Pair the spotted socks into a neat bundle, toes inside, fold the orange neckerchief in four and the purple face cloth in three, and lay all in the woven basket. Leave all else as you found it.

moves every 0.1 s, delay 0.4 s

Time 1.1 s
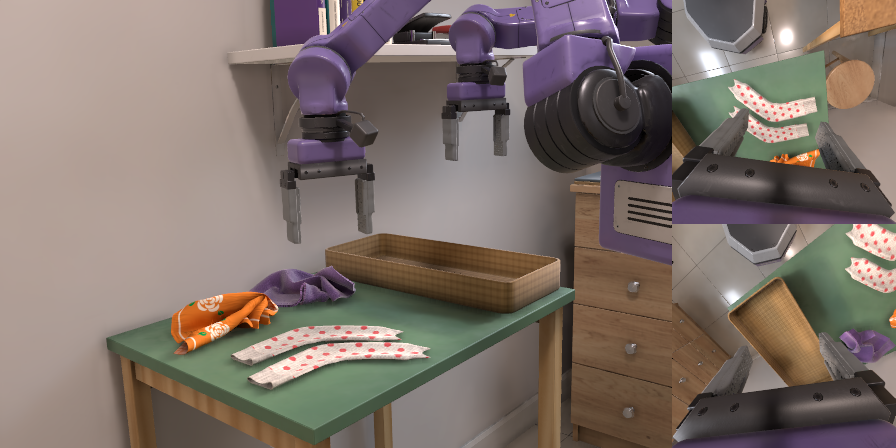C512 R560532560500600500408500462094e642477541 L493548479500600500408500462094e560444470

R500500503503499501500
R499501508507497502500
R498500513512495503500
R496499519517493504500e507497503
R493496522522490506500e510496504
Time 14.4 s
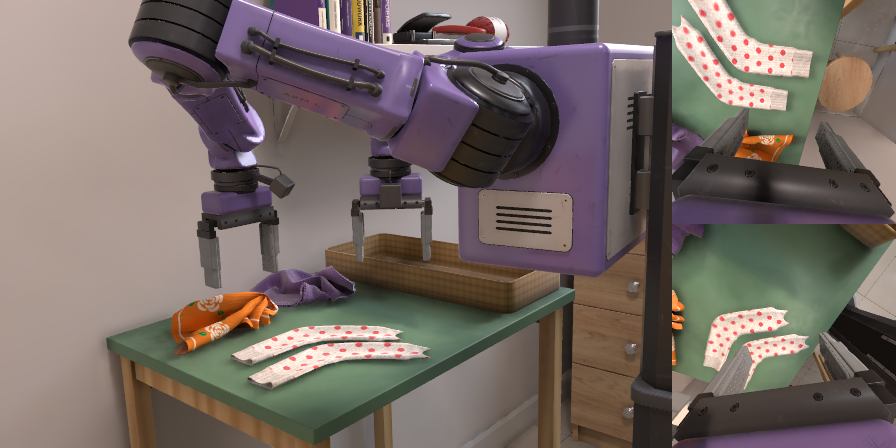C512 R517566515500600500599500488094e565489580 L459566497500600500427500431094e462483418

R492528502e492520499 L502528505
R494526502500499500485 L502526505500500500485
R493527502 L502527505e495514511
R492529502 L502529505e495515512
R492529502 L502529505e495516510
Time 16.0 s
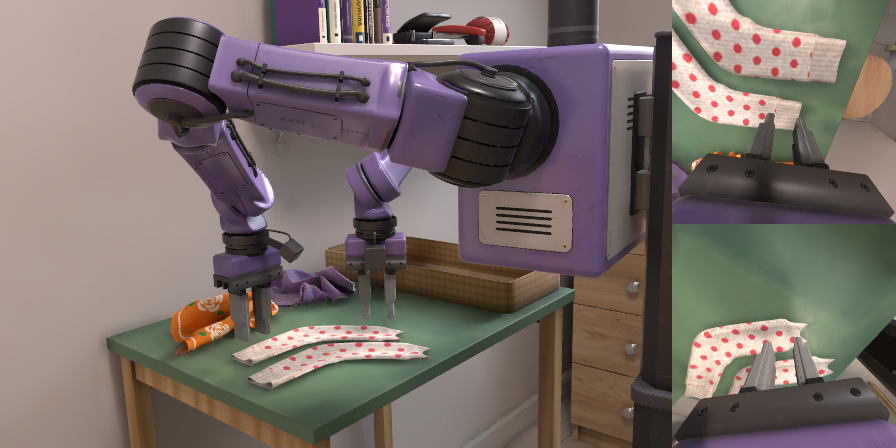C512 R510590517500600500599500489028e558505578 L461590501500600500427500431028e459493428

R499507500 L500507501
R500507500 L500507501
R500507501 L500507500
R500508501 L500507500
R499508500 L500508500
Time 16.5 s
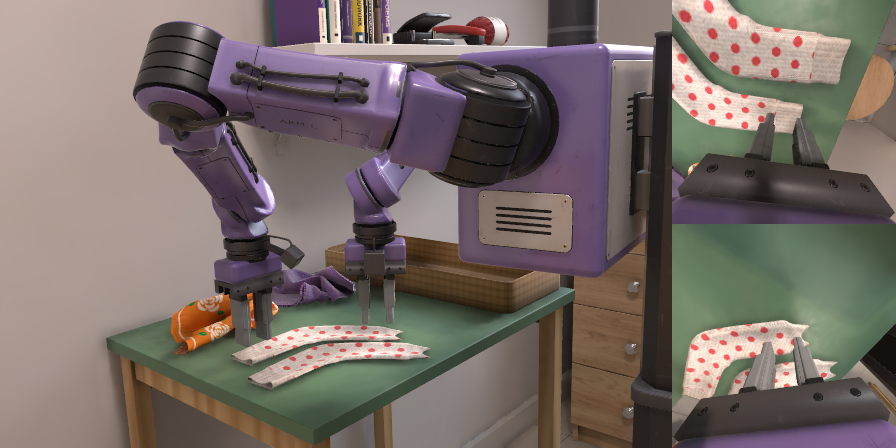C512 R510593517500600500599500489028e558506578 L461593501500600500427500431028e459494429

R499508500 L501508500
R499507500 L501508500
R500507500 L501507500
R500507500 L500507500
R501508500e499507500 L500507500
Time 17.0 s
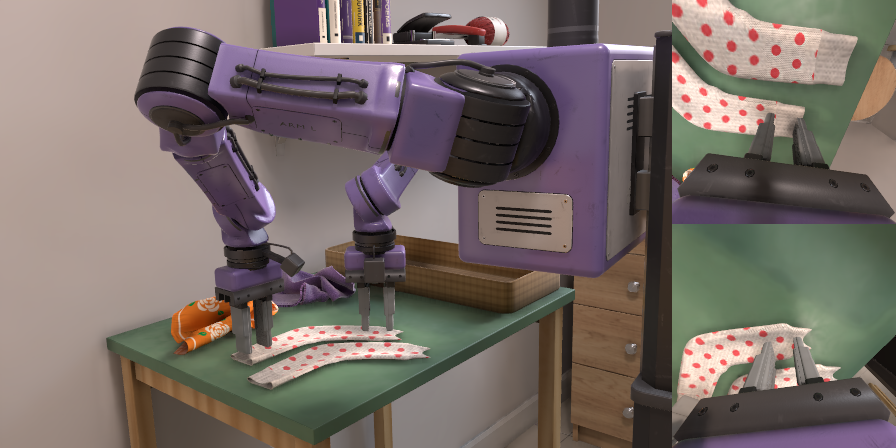C512 R510596517500600500599500489028e557507578 L461595501500600500427500431028e458495430

R500508500e500509499 L500508500
R500508500 L500508500
R500500500 L500500500
hold
hold
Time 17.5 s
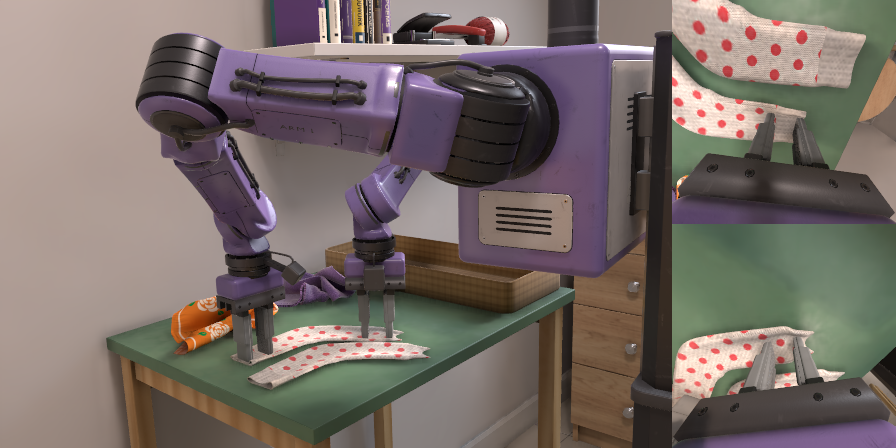C512 R509599517500600500599500489028e557509577 L461599501500600500427500431028e458497432

hold
hold
hold
R500502501 L499502500
R500503501 L499503500501499500500
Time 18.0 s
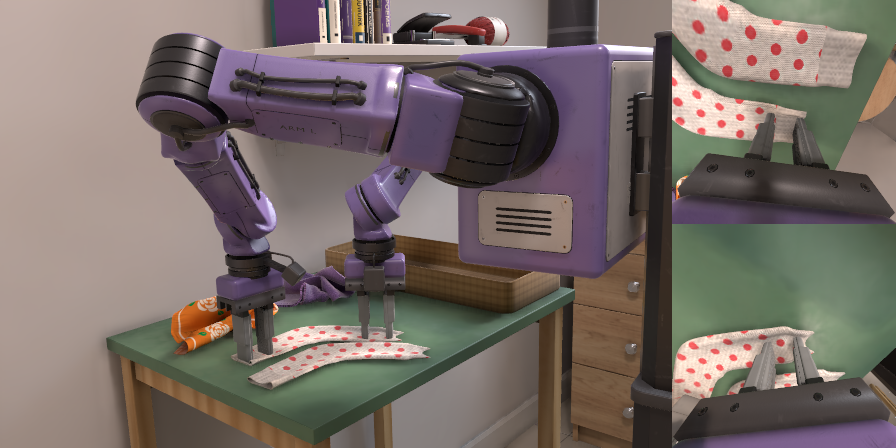C512 R509599517500600500599500489028e557510577 L461599501500600500427500431028e458497432

hold
R500503501501500500492 L500503500500499500492
R499503501
R498502501500500500492 L501503501
L501503501500500499492
R498503501500500499495
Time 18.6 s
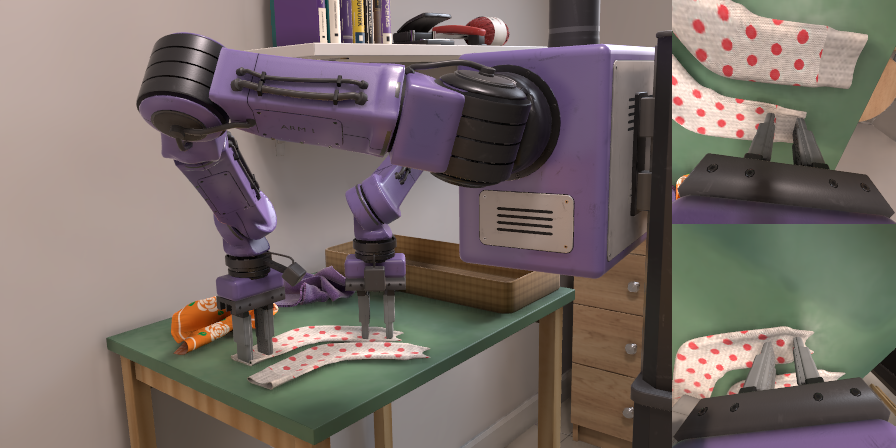C512 R510599517500600500599500489028e557510577 L461599501500600501428500431028e458497432

L500503500500500499495
R499502500500500500497
L500503500500500500497
hold
hold
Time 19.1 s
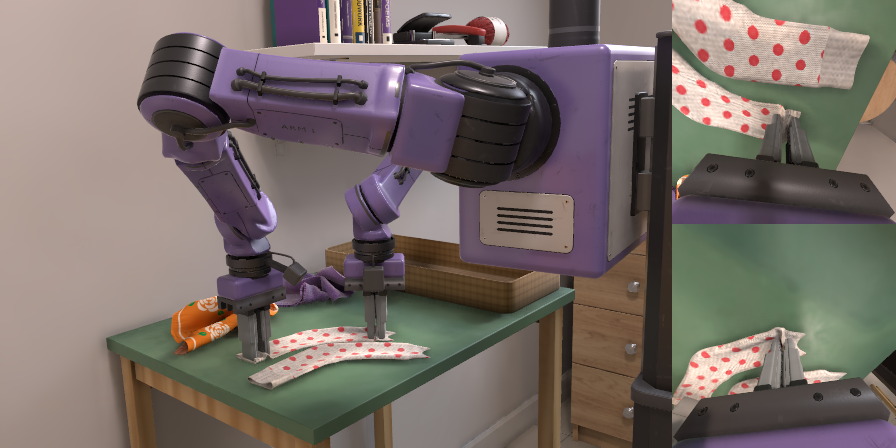C512 R509599517500600500599500489006e557510577 L462599501500600500428500431012e458497432

R500503500500500499497
hold
hold
hold
hold
R499491498 L502491498
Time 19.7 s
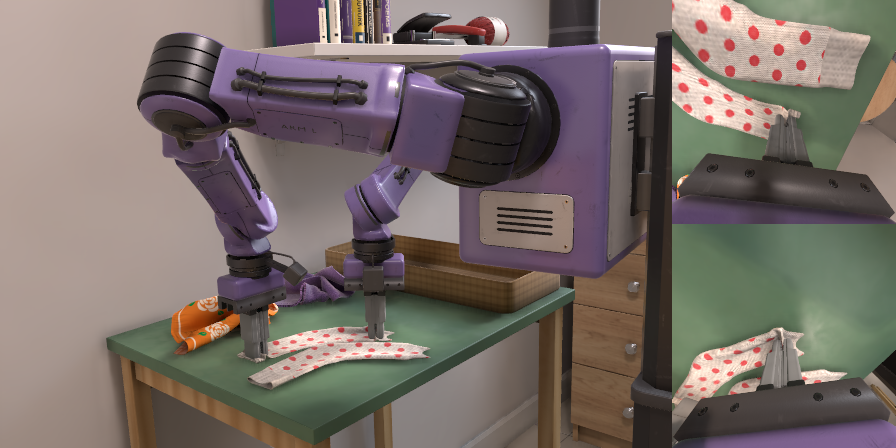C512 R509599517500600500599500489002e556510577 L462599501500600500428500431004e458497432

R499480495 L505480496
R500470489 L508470491
R504467483 L512467485e504482477
R510473474500499500500 L515473474500499500500e504486468
R516483467500498500500e488489486 L517483464500498500500e505491461
R518496464500497500500e485497484 L516496460e505496462
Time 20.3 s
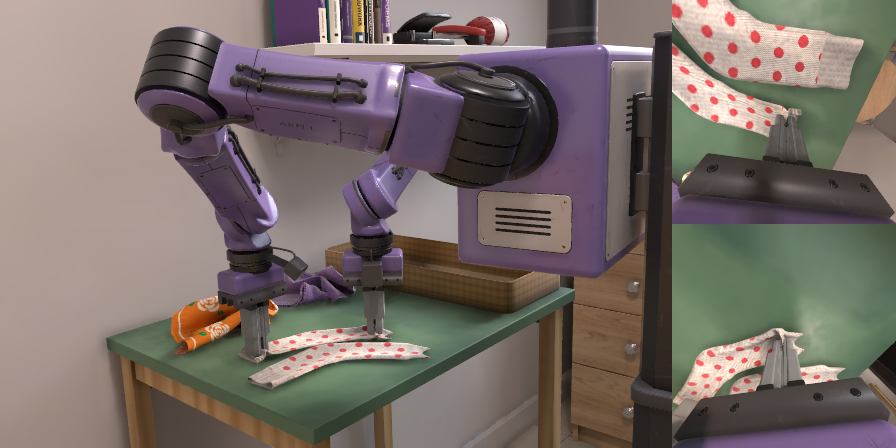C512 R509597516500600500599500489002e556508577 L462597501500600500428500431004e458495431

R518506466e484503483 L515506463500498499500e504502467
R515516473500498500500e486509485 L512516470e502507477
R511522481e488513487 L509523478e500510488
R507525488e491516490 L506525485e498512495
R505524491 L504524490e497512498
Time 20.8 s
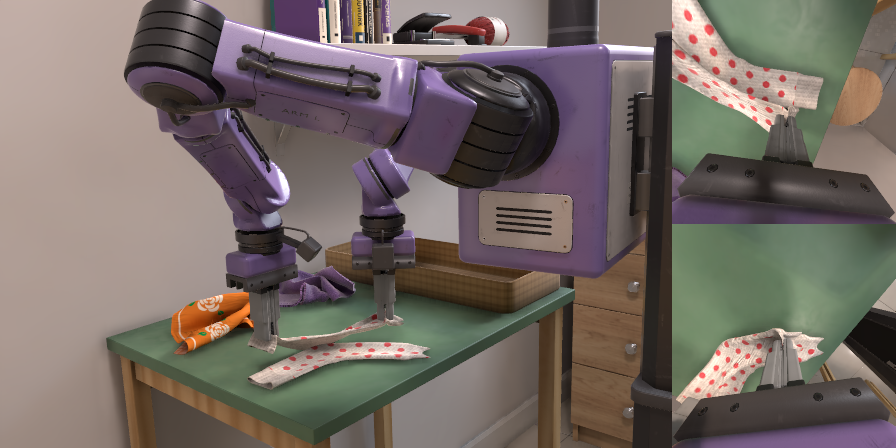C512 R513588504500600500600500491002e553502573 L468587489500600501429500429004e460490418

R503517495 L502517494
hold
R501503499
hold
hold
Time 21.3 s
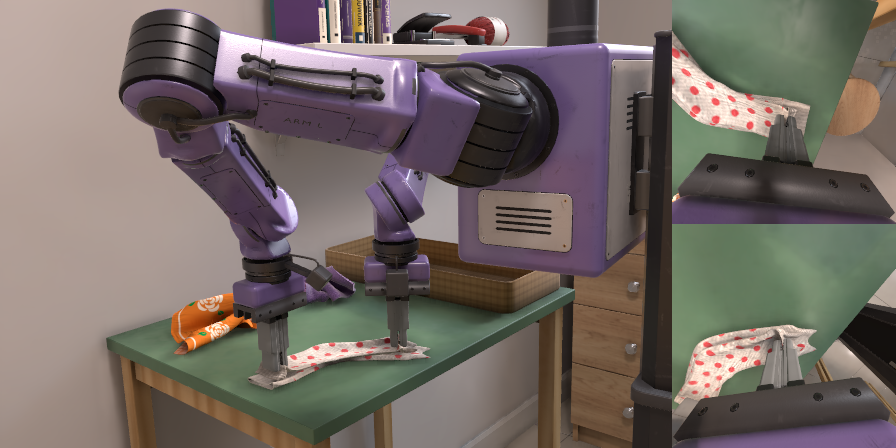C512 R517596497500600500600500492002e548506568 L471596481501600500430501429004e460493412

R500500500
R500499500500500500528 L500500500500500500526
R500498500 L500499500
R500491500 L500491500
R500480500 L500479499
R500473500 L497469495
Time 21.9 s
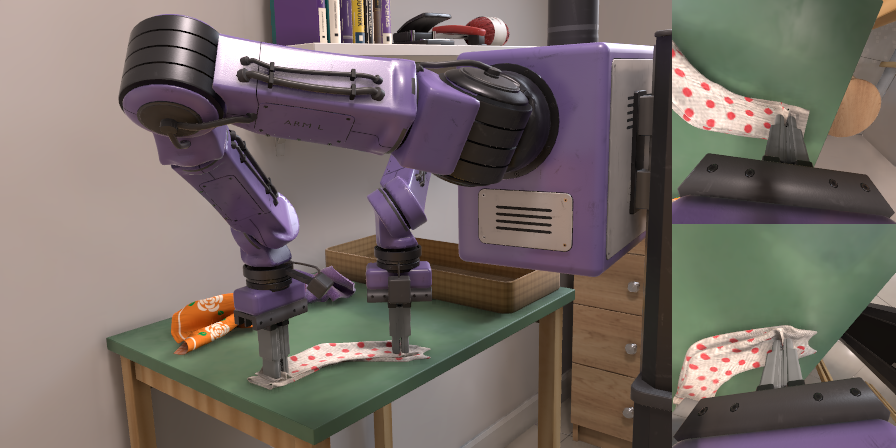C512 R517598497500600500600500492002e547508567 L471598480501600501430501429004e459494412

R500474500e504485503 L492465488e511490472
R500483500 L484465477e515498460
R499493500 L474467464e521506446
R499501500500500499503 L467470454e527516438
R499505500 L463472447499500500500e532526435
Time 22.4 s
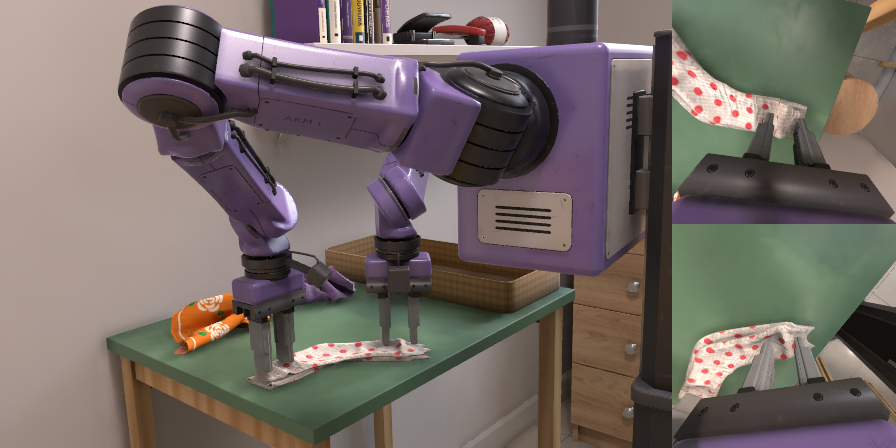C512 R517593497500600500600500492030e548504567 L470592480500600501430501429030e460492410

R500506500 L464474447e533535442
R500506500 L466475450499500500500
R500506500 L471479457
R499505500 L476483465
R499504500 L483489475
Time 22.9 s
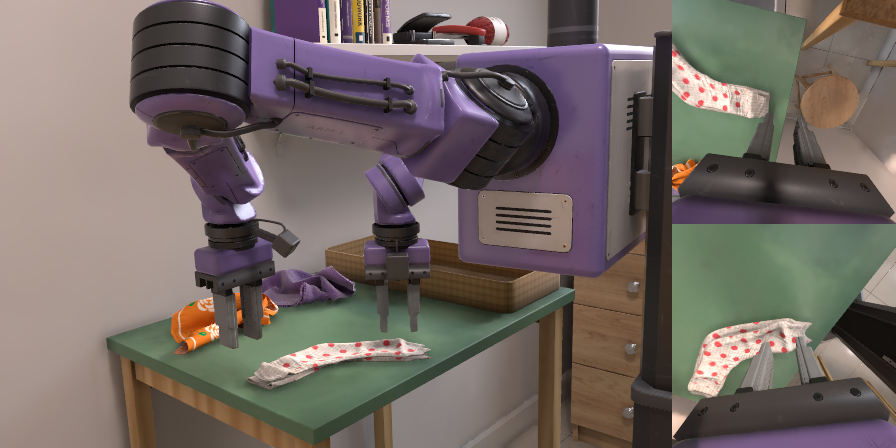C512 R516589497500600500600500492033e548503568 L460579466500600501430501429030e469495387

hold
L496497494
L499499498
hold
hold
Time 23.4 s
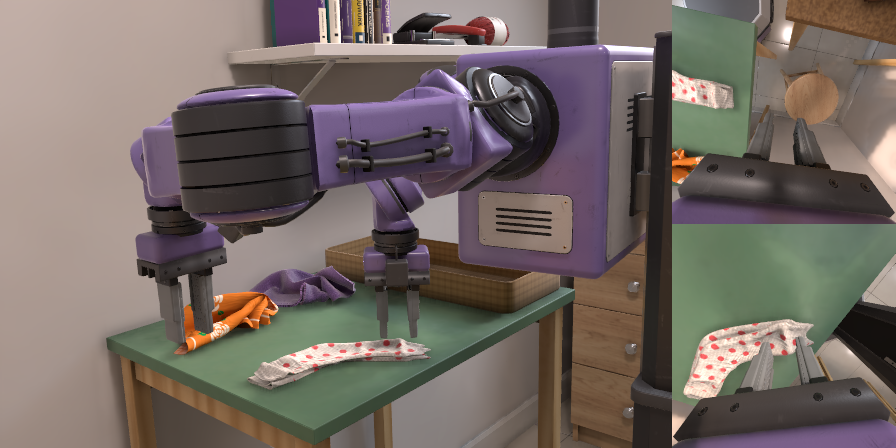C512 R516591497500600500600500492033e548504568 L448570450500600501430501429030e479510372

R502507500
R504513500
R504516500
R503515500
R502513500
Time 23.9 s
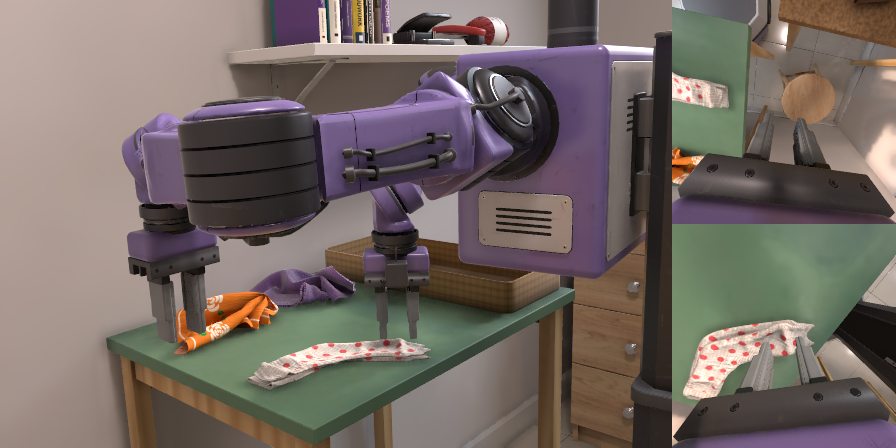C512 R516592497500600500600500492033e548504567 L446570448500600500430500429030e480511371

R501511500
R501508500
hold
hold
hold
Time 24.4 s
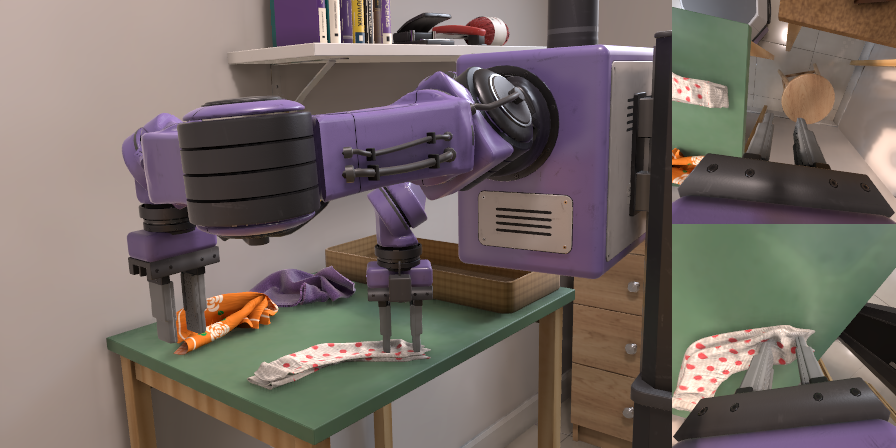C512 R517598497501600500600500492033e547507567 L446570448500600500430500429030e480511371

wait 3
R500503500500500500492
hold
R500503500500500499492
hold
R501503501500500499492
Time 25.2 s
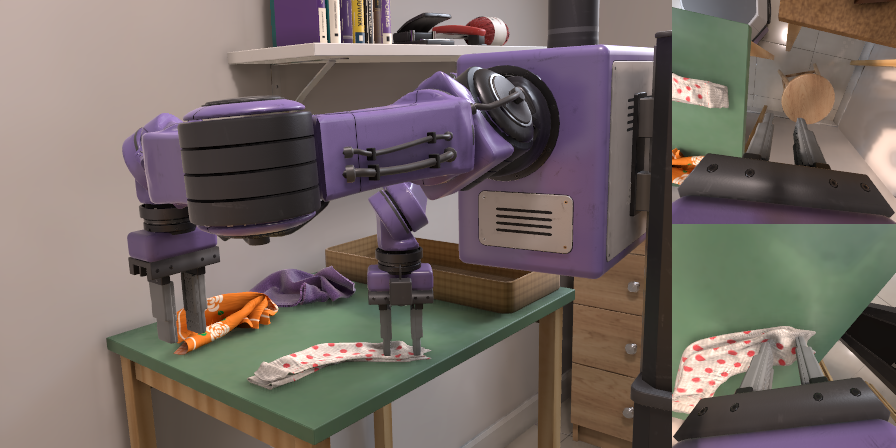C512 R517598497500600500600500492033e547507567 L447570448500600500430500429030e480511371

R500503501
R499503501500500500495
hold
R500503501500500500497
hold
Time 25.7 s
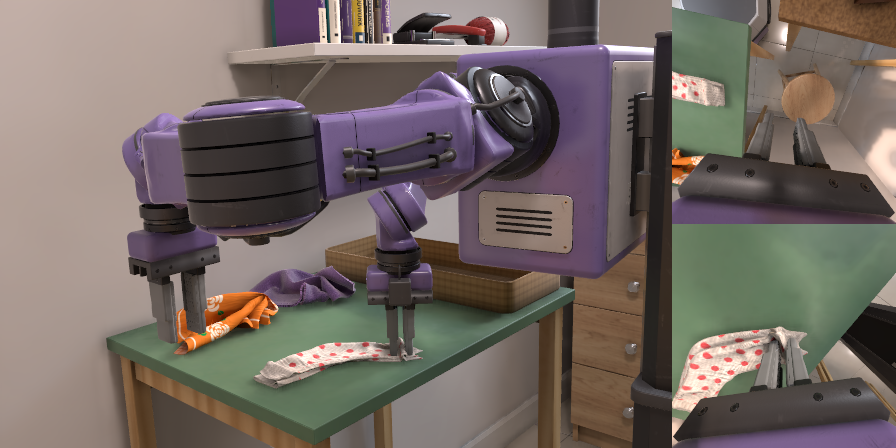C512 R517598497500600500600500492012e547508567 L447570448500600500430500429030e480511371

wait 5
R495489500501498494500
R488478500501496489500
R475469498501495484500e490491484
R466467496501494482500e486496477
R457474495500494481500
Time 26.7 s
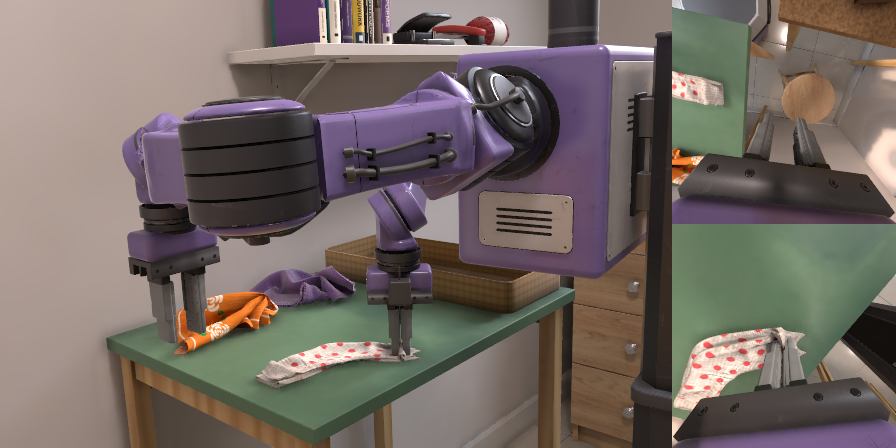C512 R517598497500600500600500492005e547507567 L447570448500600500430500429030e480511371

R451485495500494481500
R451501495500494481500
R456514495499494481500
R468522496499495483500
R480524498499496487500
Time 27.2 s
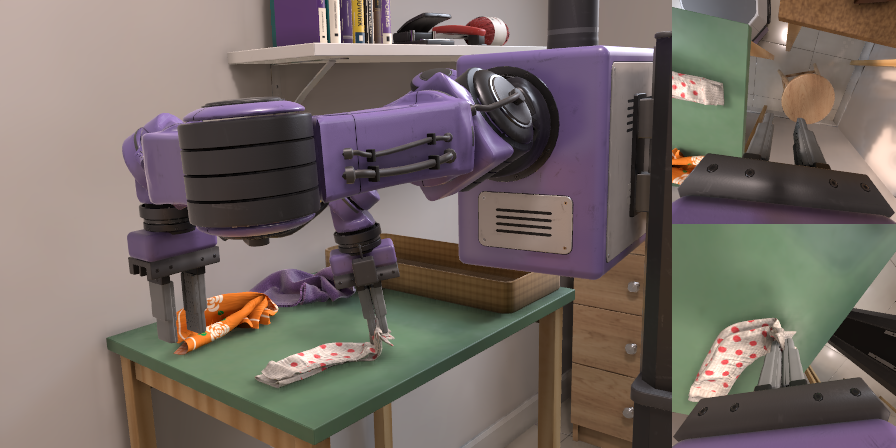C512 R507588497520598502598480498005e542505560 L446570448500600500430500429030e480511371

R490518499500497492500
hold
hold
hold
hold
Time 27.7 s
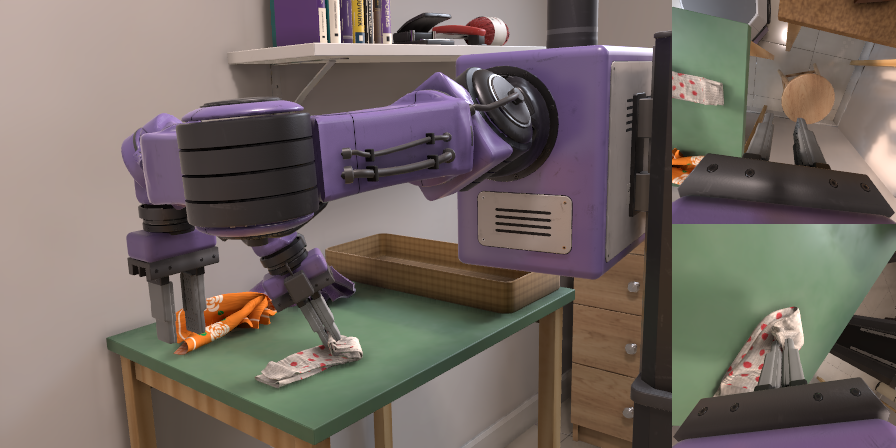C512 R491592495544590502589455506005e533516537 L446570448500600500430500429030e480511371

hold
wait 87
R500499500500500500525
R498497500500500501500
R490490500499500506500
R482483500499500511500e501487512 L501500501
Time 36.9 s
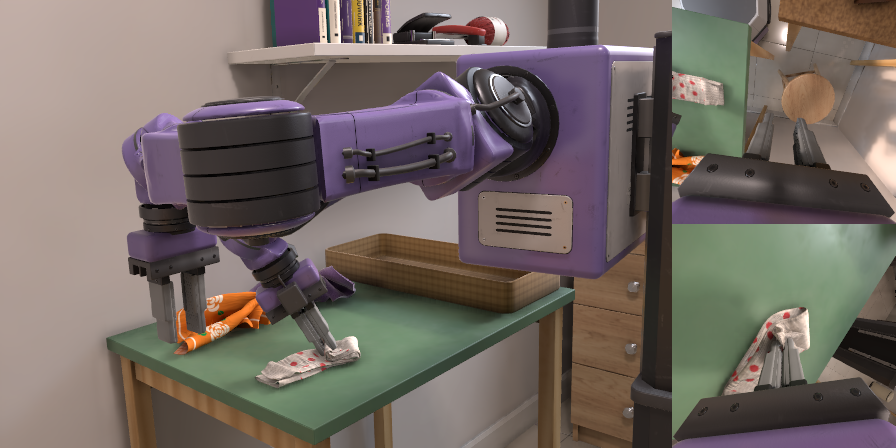C512 R490595495547588503588453507005e533519533 L446570448500600500430500429030e480511371

R484476505499500513500 L505503506
R493472512499500512500 L511508514
R509469524499500510500 L518512523
R523469534499500508500e520468561 L523515530
R534474543499500507500e528470567 L521512529
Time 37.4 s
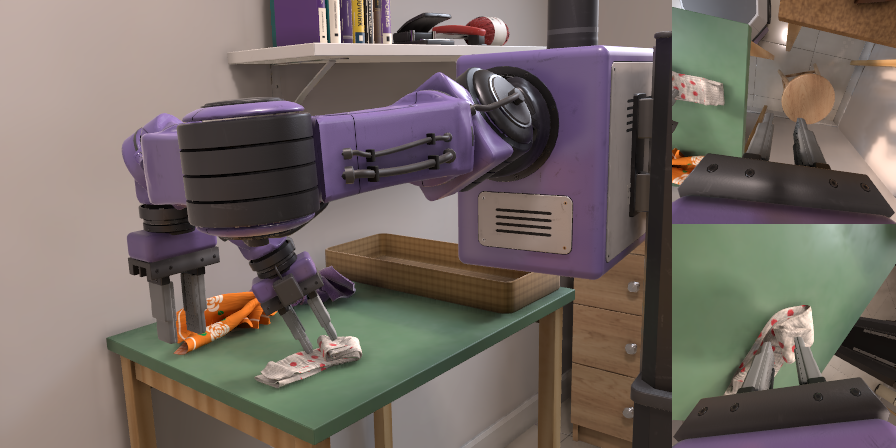C512 R486592495541591503591459507030e533517534 L447570449500600500430500429030e480511371

R540480548499500507500e536477569 L518510524
R542486550499500508500 L515507519
R543488550499500508500 L513505516501500500503
R543490551499500507500e553486557 L512504516
R544490552499500507500e558492553 L513505516
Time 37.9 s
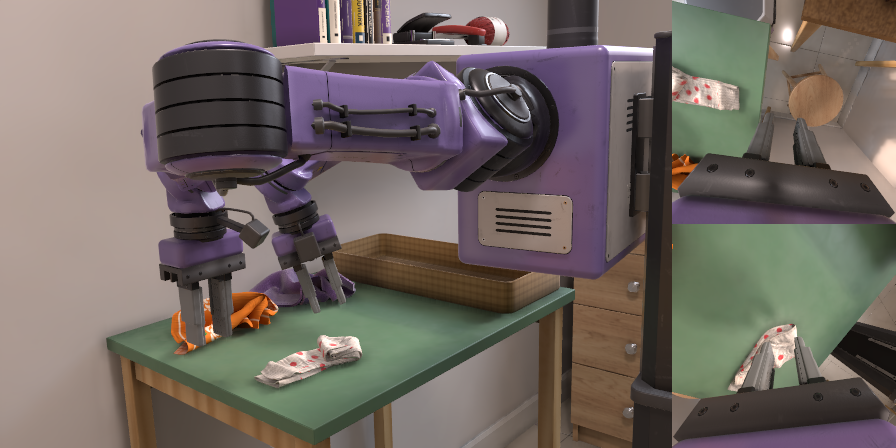C512 R492580507527596502596472508030e539505553 L454575458500600500430500429030e474502378

R544491552499500507500e563494548 L513505517
R544491552500500507500e568496543 L513505517
R543491552500500507500e572499537 L512505517
R543490551500500507500e578503532 L512506516
R543490551500500507500e583507526 L513508517
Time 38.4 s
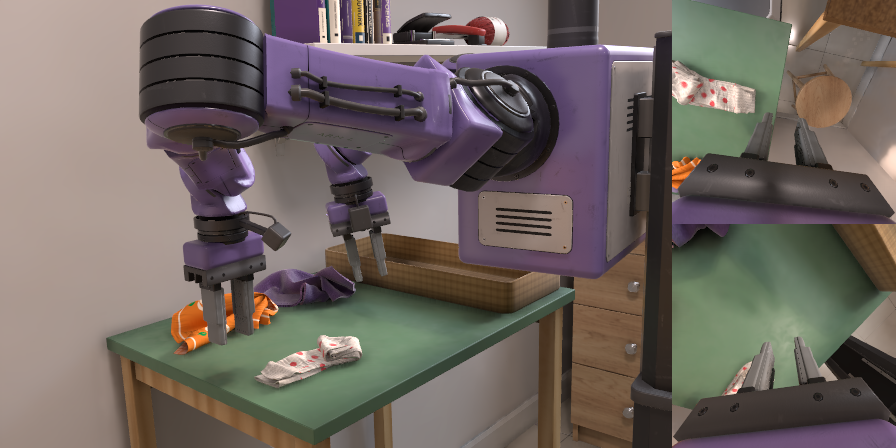C512 R510575527516599501598484508030e559499578 L459577464500600500430500429033e470495385

R542490550500500506500 L515512520
R538491545500500505500 L518519524
R532492538 L520526526
R524493529 L519527525
R517495521 L515523520
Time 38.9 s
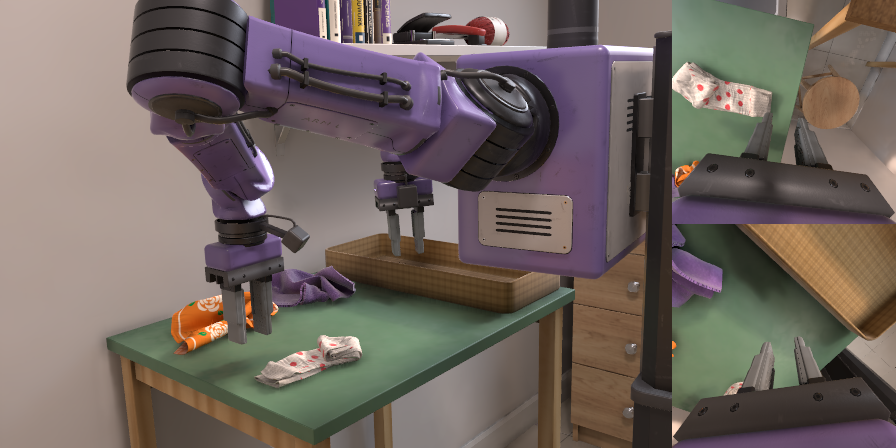C512 R528571547504600501600496508030e590499593 L465580471500600500430500429033e467491393

R510497512 L509515512e494504519
Le497505508
hold
R500500500500500500500 L501500500
hold
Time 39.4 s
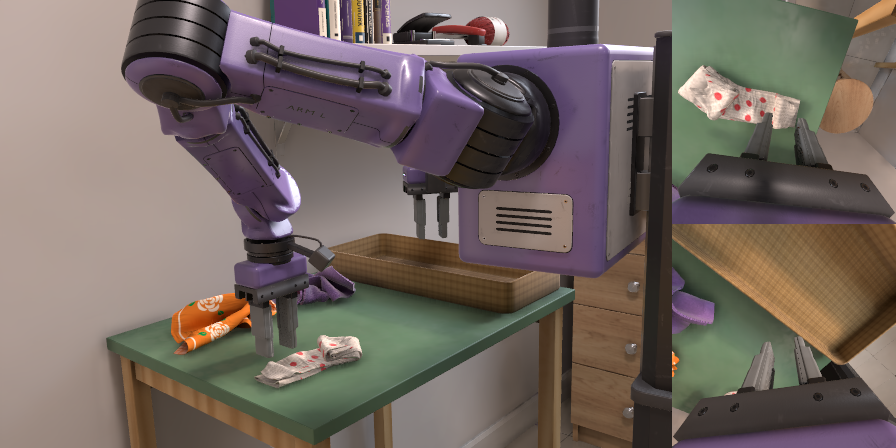C512 R539568560500600501600500508030e614501594 L472589480500600500430500429033e462488409

hold
L500508500
L500516500
L500520500
L500518500
L500515500
